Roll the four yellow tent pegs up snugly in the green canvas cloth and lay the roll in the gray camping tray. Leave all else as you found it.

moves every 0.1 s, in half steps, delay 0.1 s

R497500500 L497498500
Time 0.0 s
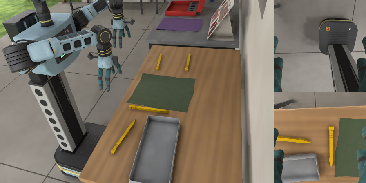C539 R453654460500600500535500594112t519434631i519566631m481566631r481434631e387595421 L461652552500600500465500406112t519566631i519434631m481434631r481566631e448610627

B503501500
B511504500
B522508499
B533511499
R508502501 L508504501 B541514499
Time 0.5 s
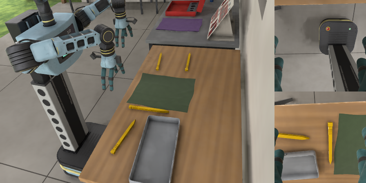C539 R458654460500600500535500593112t519434631i519566631m481566631r481434631e392595421 L467651552500600500465500406112t519566631i519434631m481434631r481566631e453610626

B547516499
B551518499
B552518499
B550517499
B546516499
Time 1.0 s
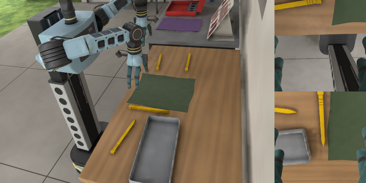C539 R487654459500600500536500593112t519434631i519566631m481566631r481434631e418595420 L496652551500600500464500407112t519566631i519434631m481434631r481566631e480610625

B540514499
B531511499
B521507499
B510503500
hold
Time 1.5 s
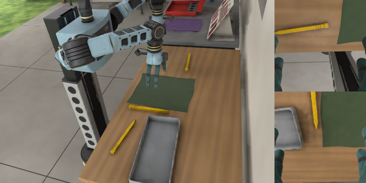C539 R505655458499600500536500593112t519434631i519566631m481566631r481434631e438595419 L515652550499600500464500407112t519566631i519434631m481434631r481566631e501610625

hold
hold
hold
hold
hold
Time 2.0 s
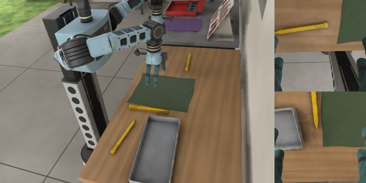C539 R505654458500600500536500593112t519434631i519566631m481566631r481434631e439595419 L514652550500600500464500407112t519566631i519434631m481434631r481566631e501610624

hold
hold
hold
hold
R494512499t500503500i500497500m500497500r500503500 L499512506500484500500t500497500i500504500m500504500r500496500
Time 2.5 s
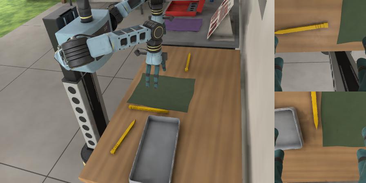C539 R505654458500600500536500593112t519434631i519566631m481566631r481434631e439595419 L514652550500600500464500407112t519566631i519434631m481434631r481566631e501610624

R490522500500498500500t500512500i500488500m500488500r500512500 L497524512500468500500t500488500i500512500m500512500r500488500
R486530501 L496534518500456500500t500488500i500512500m500512500r500488500
R484534502t500511500i500489500m500489500r500511500 L497536520500452500500t500489500i500511500m500511500r500489500
R483534500500498500500t500511499i500490499m500490499r500510499 L499536518500452500500t500489500i500511500m500511500r500489500
R484534499t500511500i500489500m500489500r500511500 L499536518500452500500t500489500i500511500m500511500r500489500
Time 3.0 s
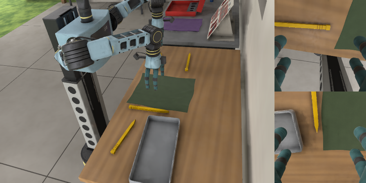C539 R503660458500600500535500594090t519447631i519553632m481553632r481447632e438596418 L514658553500600500489500401090t519553631i519447631m481447631r481553631e500612627

R486534498500498500500t500511500i500489500m500489500r500511500 L498536517500452500500t500489500i500511500m500511500r500489500
R484534499500496500500t500512500i500488500m500488500r500512500 L496536518502452499500t500489500i500511500m500511500r500489500
R484534499t500512500i500489500m500489500r500511500 L496536518502452499500t500489500i500511500m500511500r500489500
R484534499t500512500i500489500m500489500r500511500 L497536520500452500500t500488500i500511500m500511500r500489500
R484534499500498500500t500512500i500488500m500488500r500512500 L497536520500452500500t500488500i500512500m500512500r500489500
